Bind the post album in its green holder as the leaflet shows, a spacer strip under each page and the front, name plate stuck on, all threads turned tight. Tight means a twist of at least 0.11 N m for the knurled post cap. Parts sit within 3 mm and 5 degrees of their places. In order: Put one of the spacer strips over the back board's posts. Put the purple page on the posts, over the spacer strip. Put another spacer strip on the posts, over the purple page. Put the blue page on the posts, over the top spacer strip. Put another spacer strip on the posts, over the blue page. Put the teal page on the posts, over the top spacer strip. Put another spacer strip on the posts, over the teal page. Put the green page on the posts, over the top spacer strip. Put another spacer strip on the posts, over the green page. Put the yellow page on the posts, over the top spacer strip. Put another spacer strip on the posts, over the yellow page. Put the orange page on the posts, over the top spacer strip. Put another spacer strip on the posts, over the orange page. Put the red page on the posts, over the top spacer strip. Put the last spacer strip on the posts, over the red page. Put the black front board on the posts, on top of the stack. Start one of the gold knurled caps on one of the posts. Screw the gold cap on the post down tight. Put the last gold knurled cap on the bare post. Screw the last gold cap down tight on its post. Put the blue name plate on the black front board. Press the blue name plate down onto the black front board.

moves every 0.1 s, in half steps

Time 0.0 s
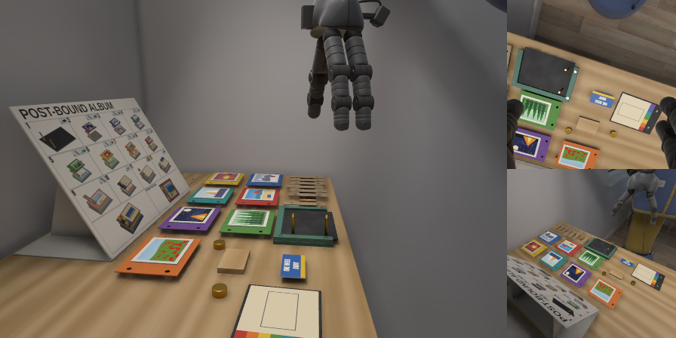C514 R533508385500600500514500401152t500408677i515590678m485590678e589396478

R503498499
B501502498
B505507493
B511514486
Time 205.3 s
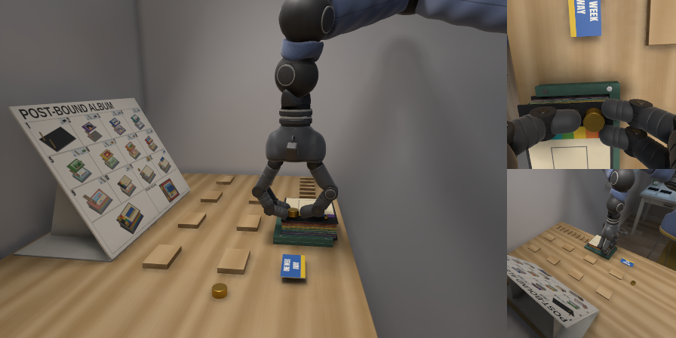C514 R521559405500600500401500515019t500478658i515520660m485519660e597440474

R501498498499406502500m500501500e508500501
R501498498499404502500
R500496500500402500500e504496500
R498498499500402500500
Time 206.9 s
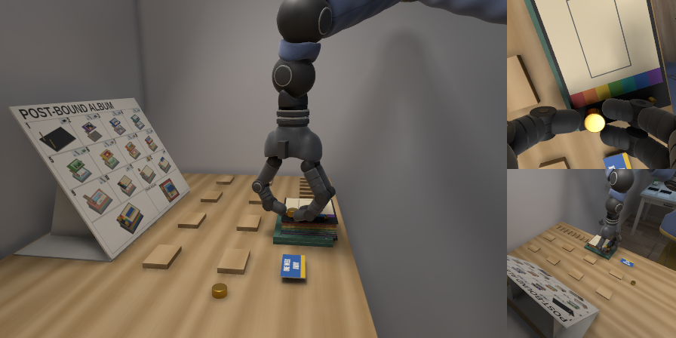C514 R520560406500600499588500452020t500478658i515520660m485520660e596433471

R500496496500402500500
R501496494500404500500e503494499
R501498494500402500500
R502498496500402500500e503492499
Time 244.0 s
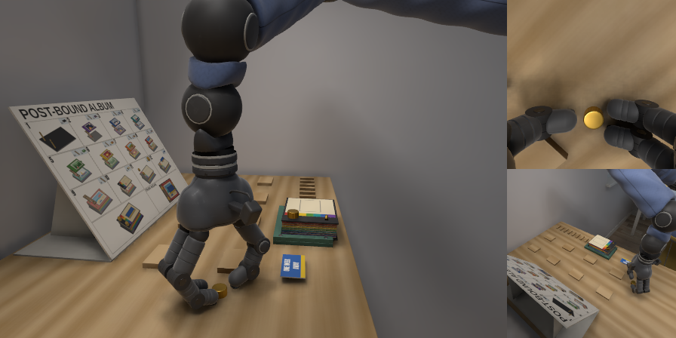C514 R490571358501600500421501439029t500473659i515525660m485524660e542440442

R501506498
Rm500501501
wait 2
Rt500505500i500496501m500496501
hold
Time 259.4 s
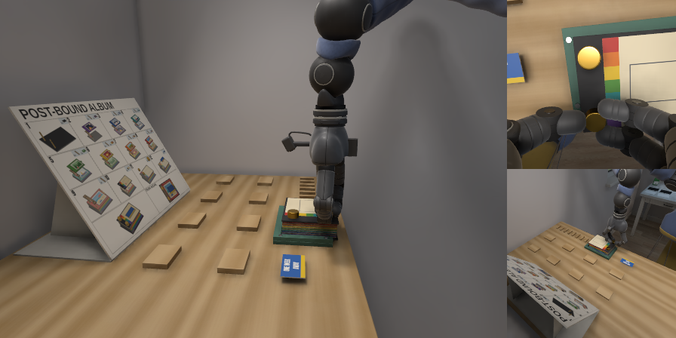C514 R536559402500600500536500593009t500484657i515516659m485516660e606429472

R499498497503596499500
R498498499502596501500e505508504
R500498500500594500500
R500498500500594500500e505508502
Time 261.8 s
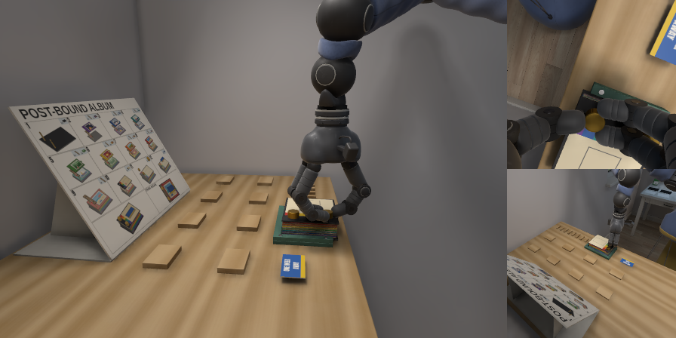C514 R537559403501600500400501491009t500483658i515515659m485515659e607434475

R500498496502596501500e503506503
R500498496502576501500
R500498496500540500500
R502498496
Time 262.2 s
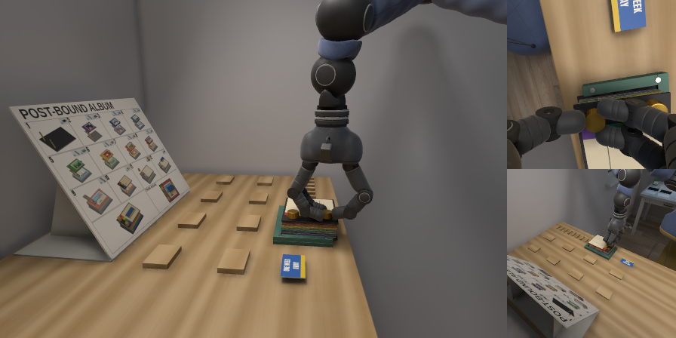C514 R537559403500600500406500535009t500483658i515515659m485515659e607434475

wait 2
Rt500502499i500498499m500498499
Rt500501500i500499500m500499500
Rt500498500i500501500m500501500
Rt500497500i500503500m500503500
Rt500496500i500503500m500503500
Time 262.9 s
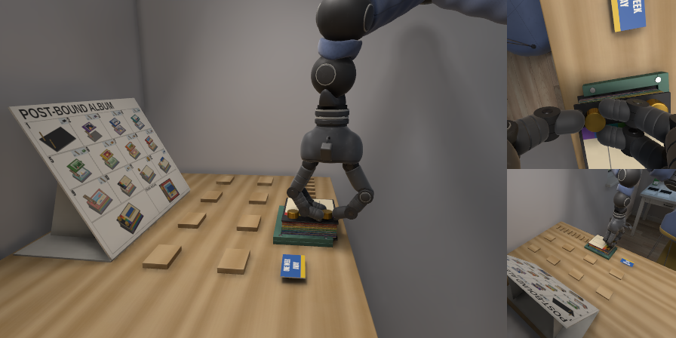C514 R537559403500600500406500534014t500481658i515517660m485517660e607434475

hold
Rt500499500i500502500m500502500
hold
R501496498500492500500
R501492498500478500500
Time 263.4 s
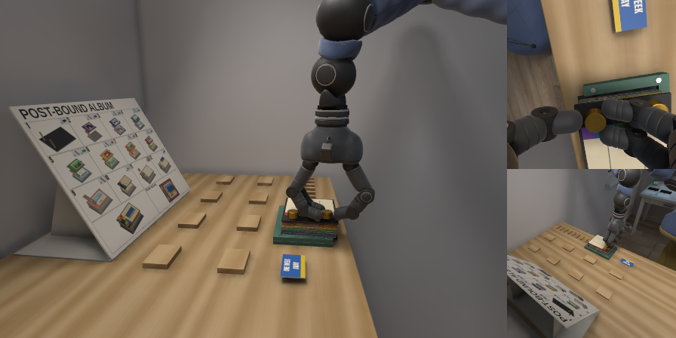C514 R537559403500600500405501532018t500479658i515520660m485519660e607434475

R501492498500456500500e507496499
R501494498500428500500t500499501e507496499
R501496498500410500500m500501500
R500498500500404500500e506504505
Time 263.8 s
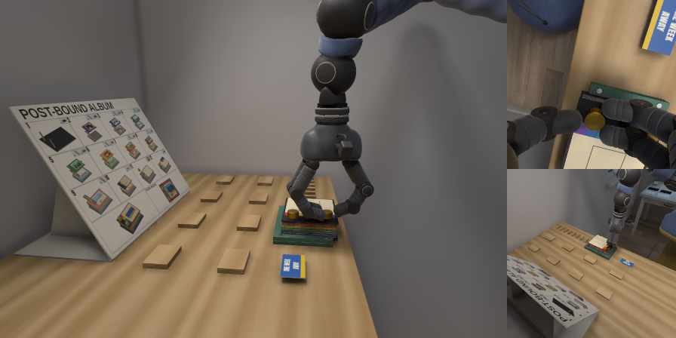C514 R537558403500600500401500485019t500479658i515520660m485520660e608433474

R500498500500404500500
R500498500500404500500e505500502
R500498500500404500500
R498498499498404499500e505502502
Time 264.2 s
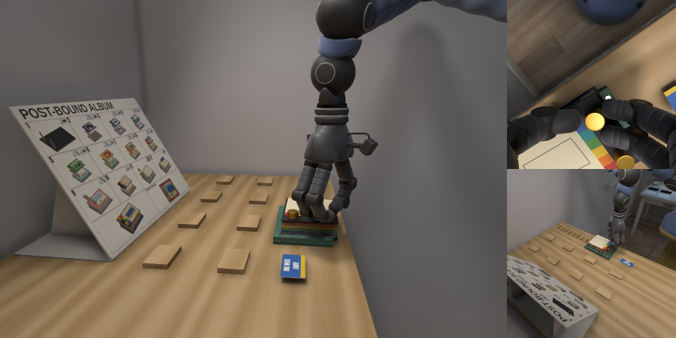C514 R537559404500600500429500429019t500478659i515520660m485520660e608433474

R499498497498404499500
R499498497499404502500e506500501
R499498497499404502500
R497496497500402500500e502498501
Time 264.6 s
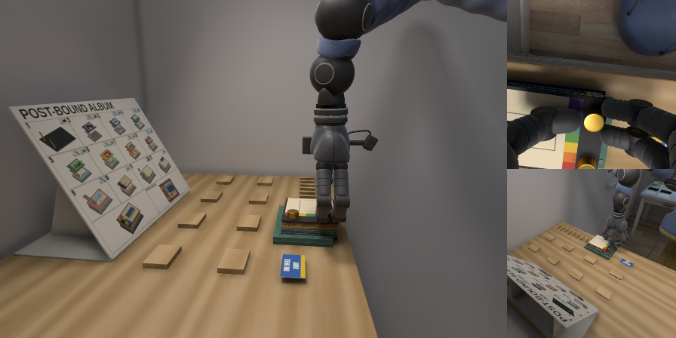C514 R537559404500600500493500400019t500478659i515520660m485520660e608432474

R497496497500404500500
R497496497500404500500e502498501
R499498497499404502500
R500498496499404502500e504498500
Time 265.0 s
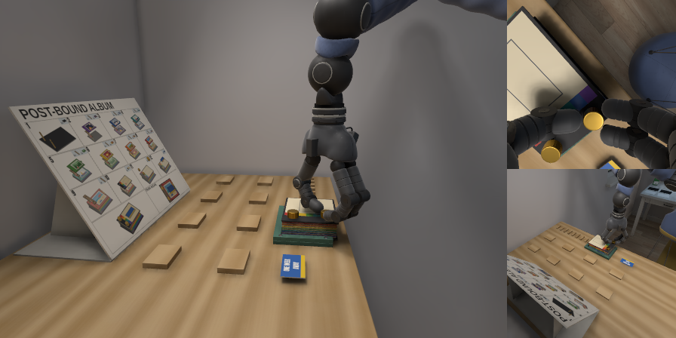C514 R536559404500600500567500426019t500478659i515520660m485520660e607431474

R500498496500402500500
R498496495500404500500e500498500
R500498496498404499500
R502498496500404500500e504502502
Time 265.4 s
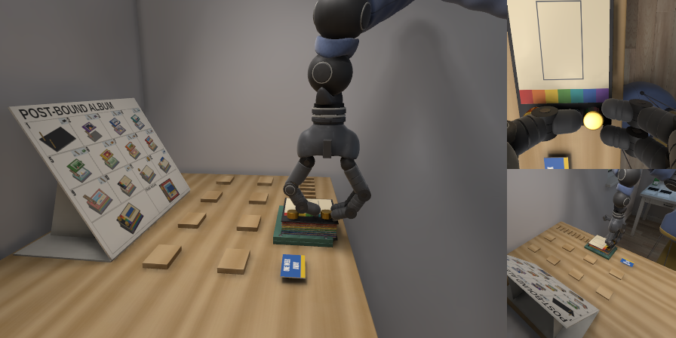C514 R536558403500600500599500489018t500479658i515520660m485520660e606430473

R502500495500404500500
R501498494500404500500e504498502
R502496495498404499500
R502496496498402499500e506498501
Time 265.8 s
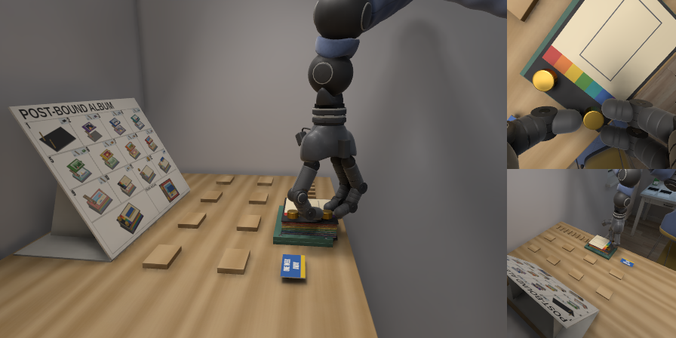C514 R536559403501600500582499557019t500478659i515520660m485520660e606430472

R502498496499402502500
R502498496499404502500e506500501
R504496495500404500500
R504496495500404500500e505500502
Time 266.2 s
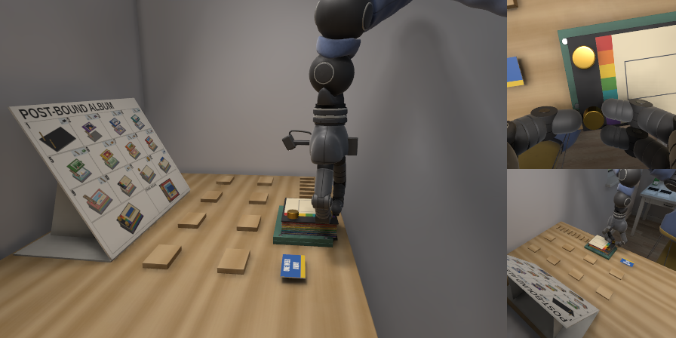C514 R536559402500600500524500597019t500478659i515520660m485520660e606428472

R502498496498404499500
R501498498498404499500e507502503
R503498499499404502500
R503498497499418502500e510502502
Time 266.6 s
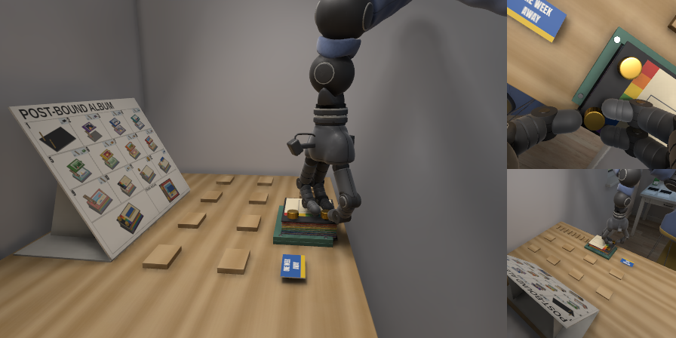C514 R537559402501600500462500593019t500478659i515520660m485520660e606428472

R503502497500440500500
R501502498500466500500
R501500498500486500500
hold
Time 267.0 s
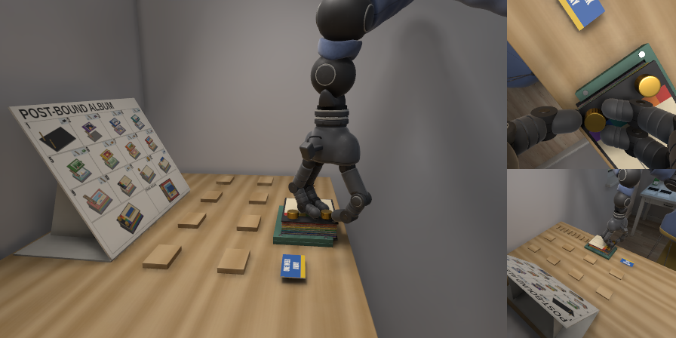C514 R537559402500600500430500571019t500478659i515520660m485520660e606428472

hold
Rt500501500i500499500m500499500
Rt500505500i500495500m500495500
hold
Rt500505500i500495500m500495500
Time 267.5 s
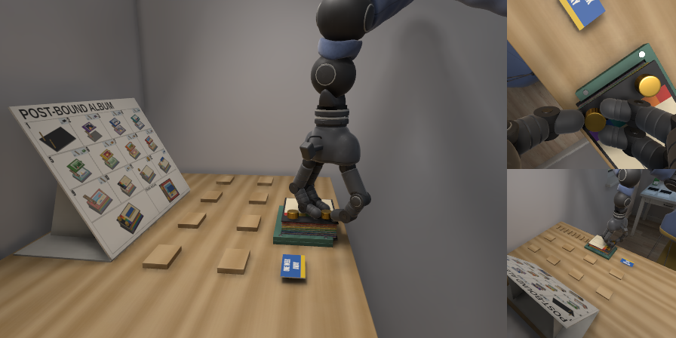C514 R537559402500600500430500571013t500482659i515517660m485517660e606428472

Rt500499500i500499500m500500499
Rt500501499i500498499m500499499
Rt500503497i500497498m500497498
Rt500505497i500495497m500496498
Rm500496498
R502498496500510500500t500505498i500495498m500495499
R502498496500526500500
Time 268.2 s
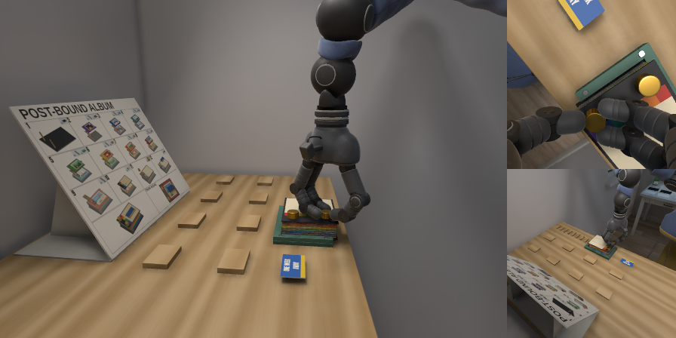C514 R537560402500600500432500573010t500483658i515516660m485516659e606429472

R501498498500552500500e502506501
R499498497503576499500i500495498
R499498497503590499500m500496498e499504502
R499498497502596501500
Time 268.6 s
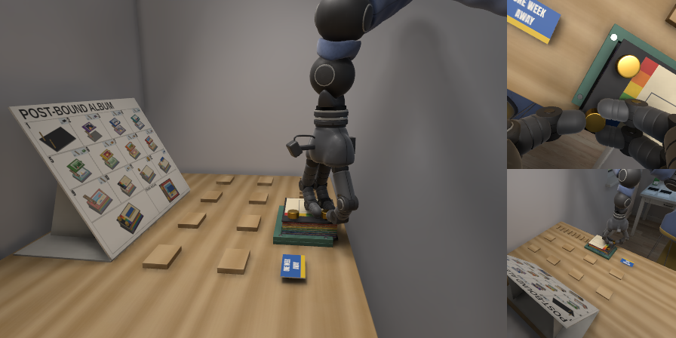C514 R537560402501600500476500597009t500483658i515515660m485515660e605428472

R499498497502594501500e506512507
R499498497500594500500e505508504
R497498497500596500500
R499498497502596501500e506508505
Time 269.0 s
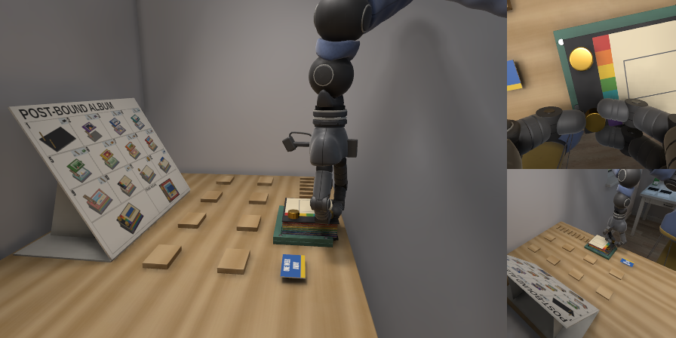C514 R536560402501600500537500593009t500483658i515515660m485515660e605430472

R499498497502594501500
R498498499502596501500e505508504
R500498500500598500500
R500498500500598500500e507506503
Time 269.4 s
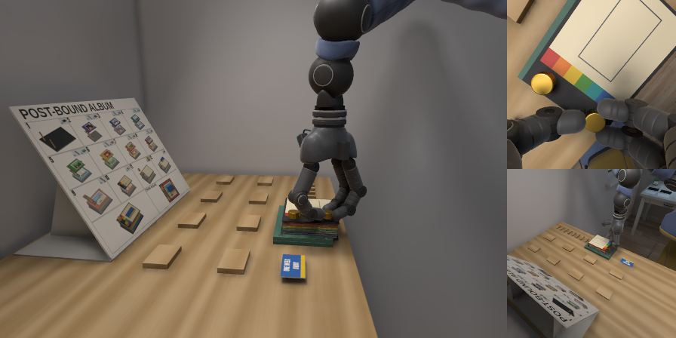C514 R536560403500600500593500538009t500483658i515515660m485515660e606431473

R500498500501598498500
R500498500503598499500
R502498501503598499500e506510505
R502500501501598498500
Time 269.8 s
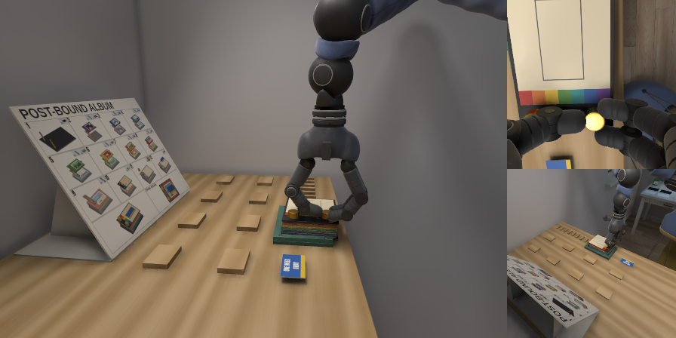C514 R536560403500600500594500467009t500483658i515515660m485514659e606431473

R503498499501596498500e506506505
R503498499502596501500
R503498497502596501500e505506502
R503498497500594500500
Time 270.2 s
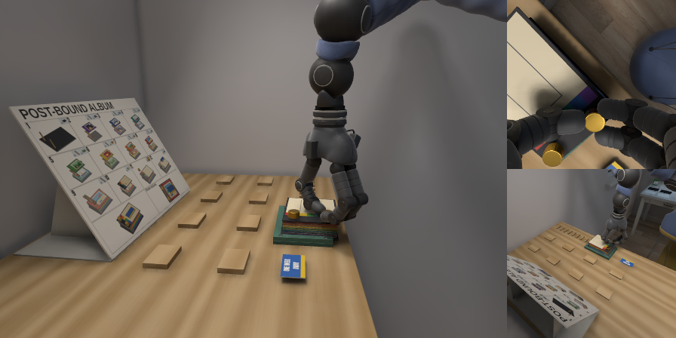C514 R536560404500600500550500413009t500483658i515515660m485514659e607432474

R503498497501594498500e505508504
R503498497501594498500
R502498496503594499500e505506504
R502498496502596501500
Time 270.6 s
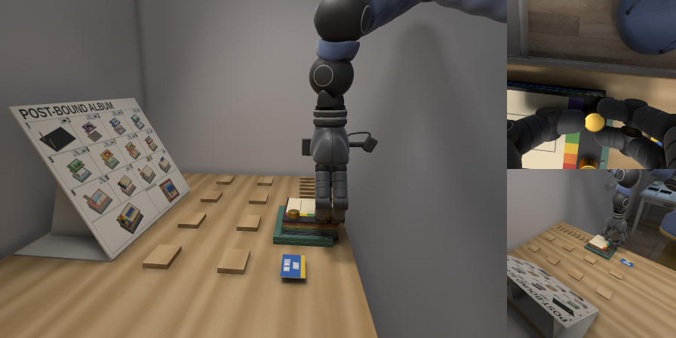C514 R537560404501600500482500402009t500483658i515515660m485514659e607433474

R502498495502596501500e505506504
R502498495500596500500
R502498495501594498500e503504503
R502498495501594498500
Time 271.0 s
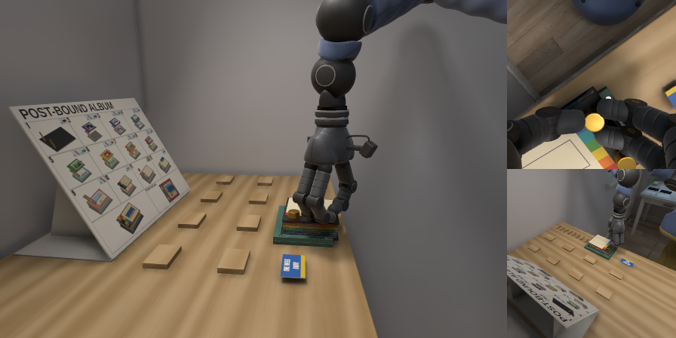C514 R537560404500600500428500431009t500483658i515515660m485514659e607434475

R501498494503594499500e503504503
R501498494502596501500
R501498494502594501500e505506504
R500498496500594500500
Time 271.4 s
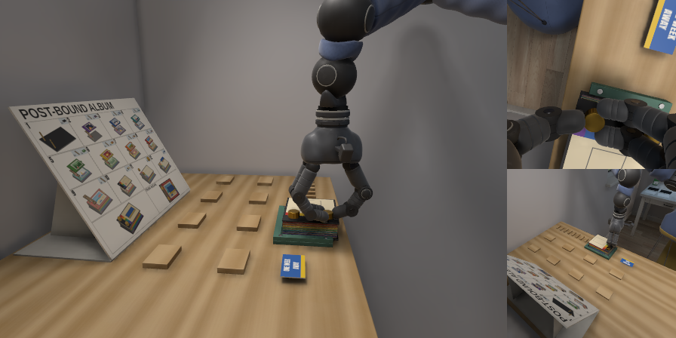C514 R537560403500600500400500503009t500483658i515515660m485514659e607434475

R500498496501570498500
R500498496501534498500
hold
hold
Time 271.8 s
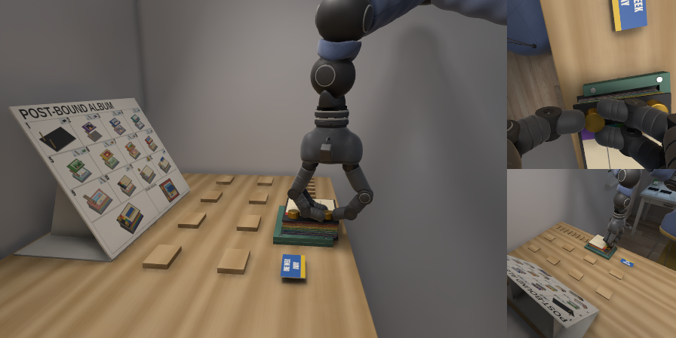C514 R537560403501600500406501535009t500483658i515515659m485514659e607435475

Rm500498499
Rt500503499i500498499m500499500
Rt500499500i500501500m500500501
Rt500498500i500502500m500501500
Rt500497500i500503500m500503500
Rt500497500i500503500m500504500
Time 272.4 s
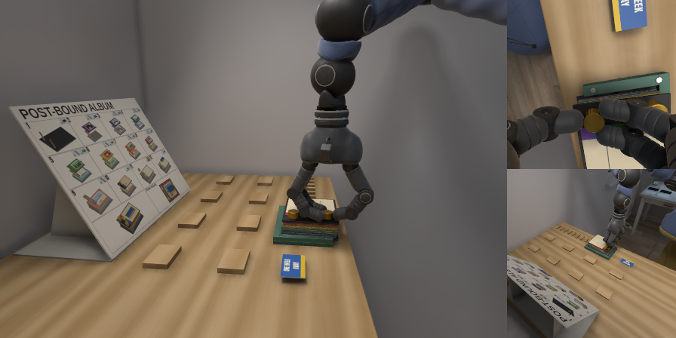C514 R537560403501600500406501534014t500480659i515517660m485516659e607435475

Rm500503500
hold
hold
R501494498500490500500i500501500m500501500e510498502
R501492498500474500500e510498502
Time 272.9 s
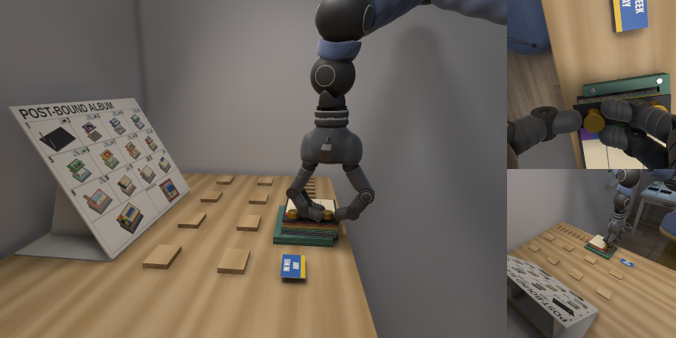C514 R537560403501600500405501531018t500478659i515519660m485519659e607434475

R501492498500448500500i500501500e510498502
R503496499500422500500i500501500m500501500e509502504
R502498501499408502500
R500498500499404502500e508502501
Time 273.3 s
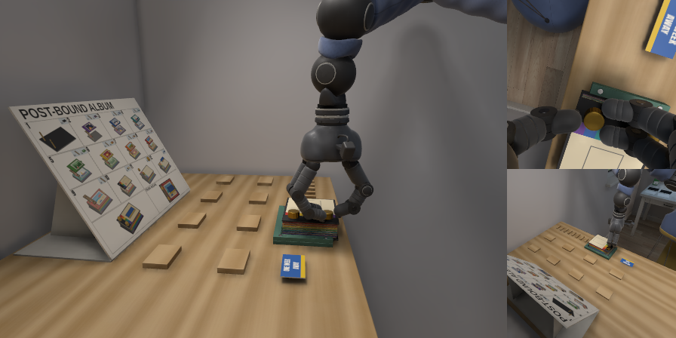C514 R537559403500600500402500480019t500478659i515520660m485520660e608434475

R500498500500404500500
R498496499500404500500e503498499
R498498499500406500500
R498498499500404500500e504502502
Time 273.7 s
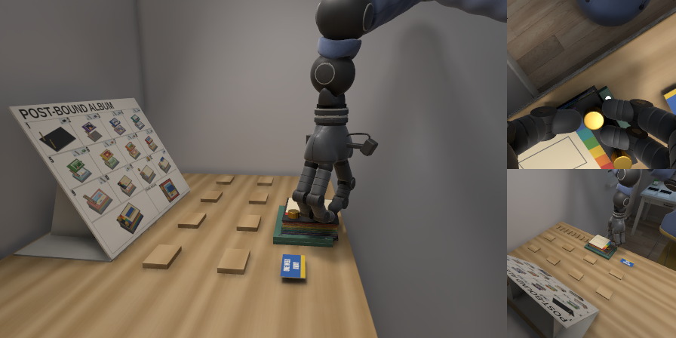C514 R537559404500600500432500427019t500478659i515520660m485520660e608433474

R499498497500404500500
R499496497500404500500e504500502
R499496497500406500500
R499498497498406499500e504500502
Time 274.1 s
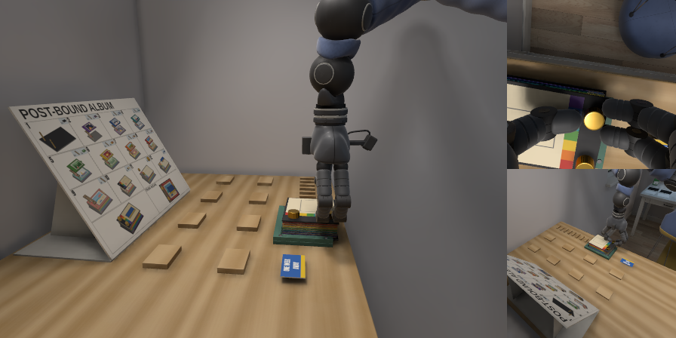C514 R537559404500600500505500400019t500478659i515520660m485520660e607432474

R497498497498404499500
R497496497499404502500e504498500
R500496496499404502500
R500496496499404502500e504500500
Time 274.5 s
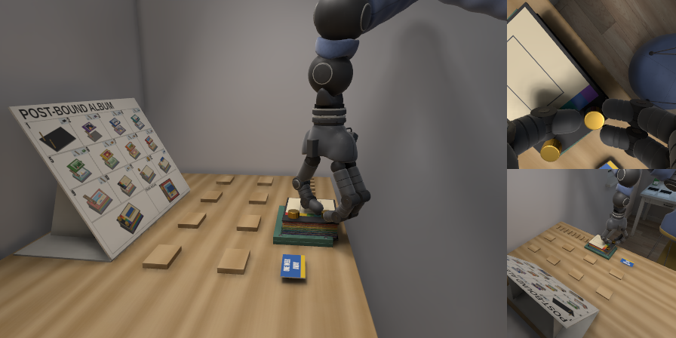C514 R536559403500600500569500428019t500478659i515520660m485520660e607431474

R500498496500404500500
R500498496500406500500e500500500
R500498496500404500500
R500498496500404500500e504500502
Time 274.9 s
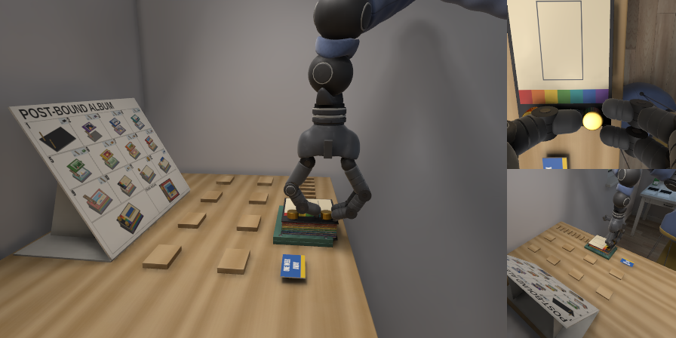C514 R536559403500600500600500490018t500479658i515520660m485520660e606430473

R501500494498404499500
R501498494498404499500e504500502
R502498495500404500500
R503498497499404502500e507496499
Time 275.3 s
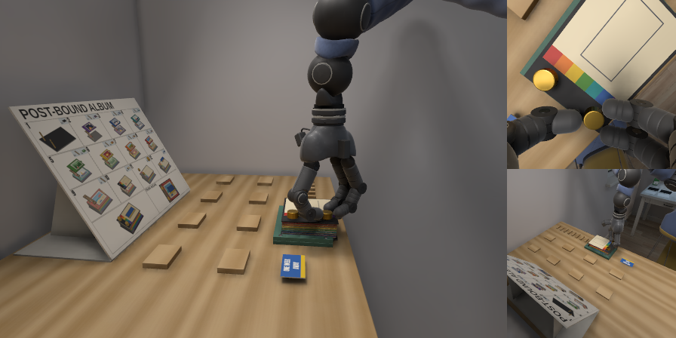C514 R536559402501600500581499558019t500479659i515520660m485520660e605430472

R503498497499404502500
R502496496500404500500
R502496495500404500500e502502501
R502496496498406499500
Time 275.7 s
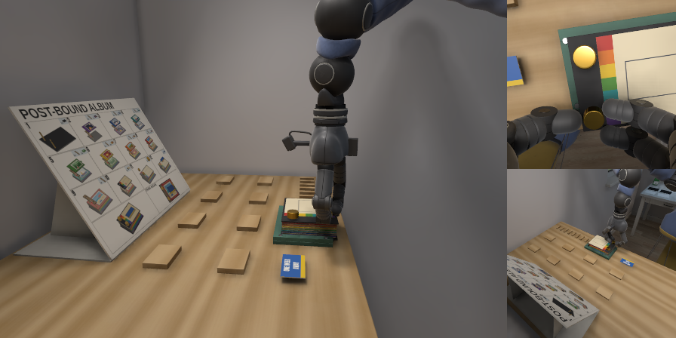C514 R536559402500600500523500597019t500478659i515520660m485520660e605429472

R503496497498404499500e509502504
R503498497500404500500
R503498497499406502500e508502501
R503500499499424502500
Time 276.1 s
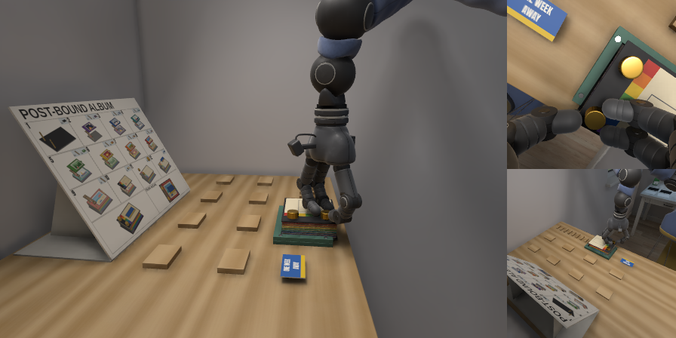C514 R537559402500600500454500589019t500478659i515520660m485520660e606428472

R503502499500446500500
R501502498500470500500
hold
hold
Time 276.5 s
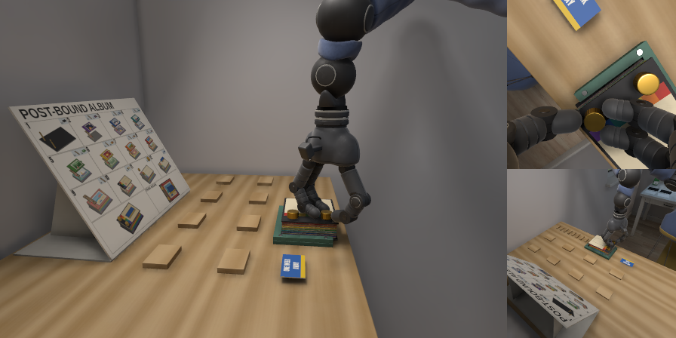C514 R537560403500600500433500574019t500478659i515520660m485520660e606429472

hold
Rt500505500i500495500m500496500
R503498497
Rt500505500i500495500m500496500
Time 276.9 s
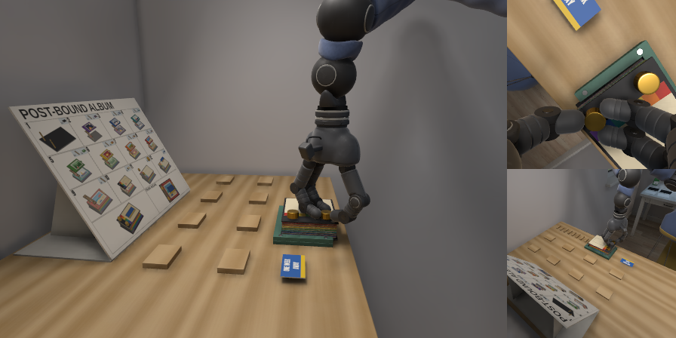C514 R537560402500600500433500574013t500482659i515517660m485517660e606429472

Rt500501500i500501500m500496500
Rt500499499i500499499m500499500
Rt500502498i500497498m500499499
Rt500503498i500495498m500499499
hold
R502498496500506500500t500503499m500498499
R502498496501520498500e502500501
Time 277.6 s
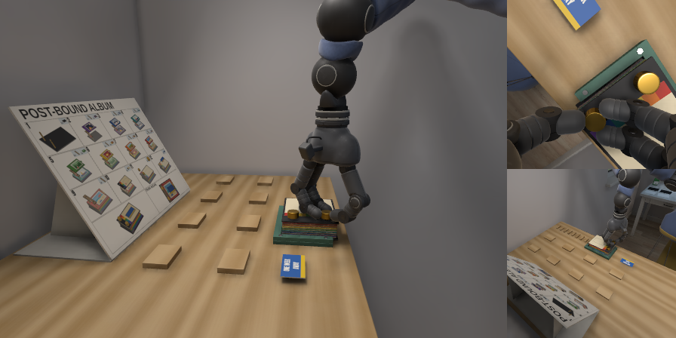C514 R537560402500600500434500576011t500483658i515517660m485516659e606429473

R500498496501542498500
R500498496502568501500i500496499e503504503
R499498497502588501500t500503499m500497499
R499498497500596500500t500504498i500495498e505508504
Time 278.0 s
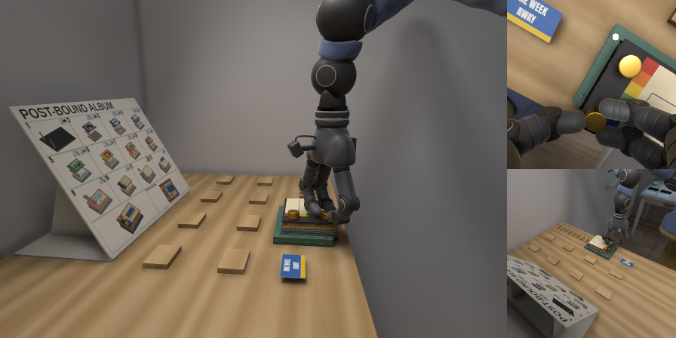C514 R537560402500600500475500597010t500483658i515516660m485516659e606429472

R499498497500598500500m500496499
R499498497502598501500i500495498m500497499e503508503
R499498497503598499500t500505498i500494498
R498498499501598498500e503508503
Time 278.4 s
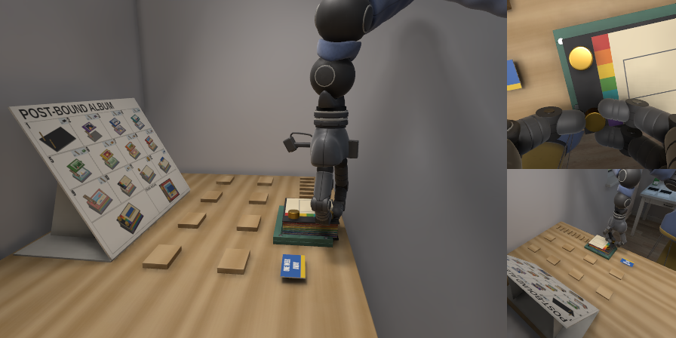C514 R537560402501600500546500589010t500483658i515516660m485515659e605430472

R498498499500598500500
R498498499502598501500e506508505
R500498500502598501500
R500498500502598501500e507506503
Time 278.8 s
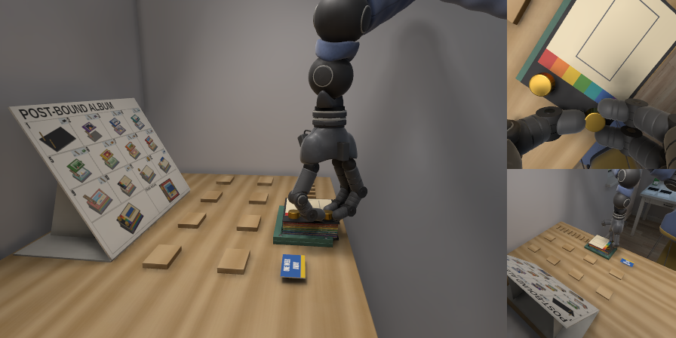C514 R536560403501600500590500544009t500483658i515516660m485515659e606431473

R500498500502598501500
R501498498501600498500
R503498499501600498500e506510505
R504500502501600498500
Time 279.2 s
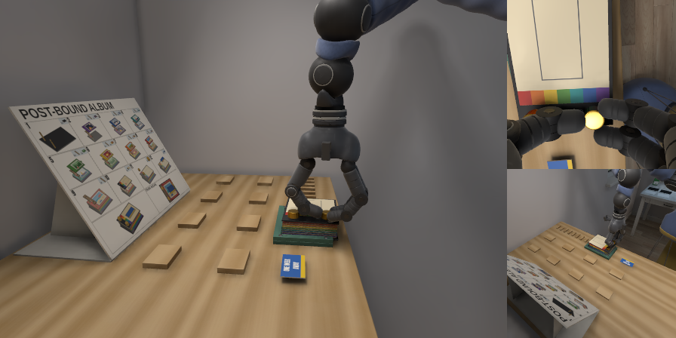C514 R536560403500600500593500464009t500483659i515516660m485513659e606432473

R502500501501600498500e506506505
R503500499501600498500
R503498499502598501500e506508505
R503498499502598501500
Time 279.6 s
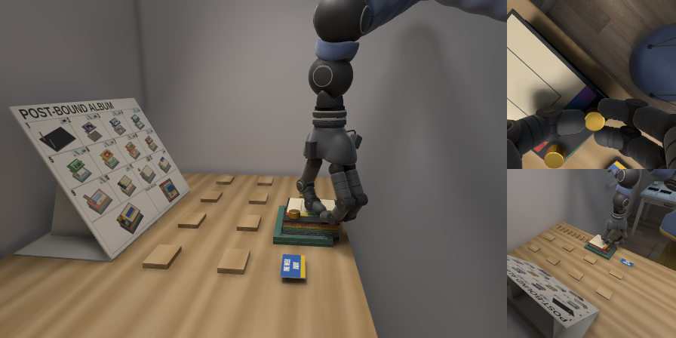C514 R536560403501600500553499415009t500483658i515516660m485513659e607432474

R503498497502598501500e507508503
R503498497501598498500
R504498495501594498500e506506505
R504498495500594500500
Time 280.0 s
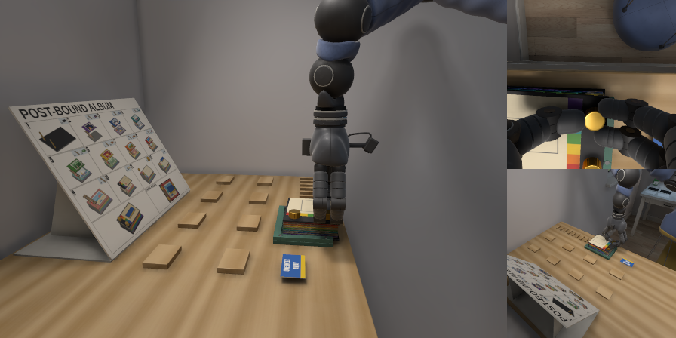C514 R537560404501600500476500403009t500483658i515516660m485514659e607433474

R502498495502594501500e505506504
R502498495502594501500
R502498495503594499500e501504503
R502498495501594498500
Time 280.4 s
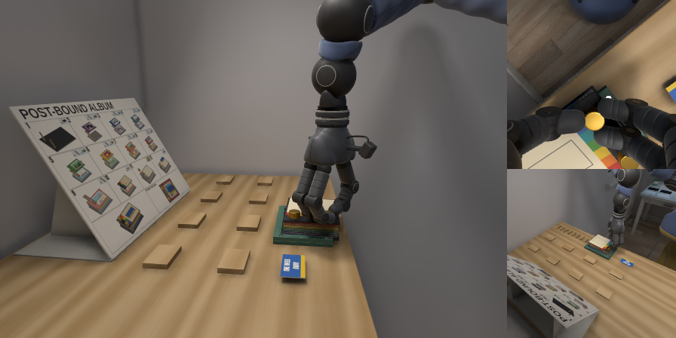C514 R538560404500600500419500442009t500483659i515516660m485513659e607434475

R501498492500594500500e505506502
R501498494502594501500e504504502
R501498494503594499500
R499498493501588498500e500508504
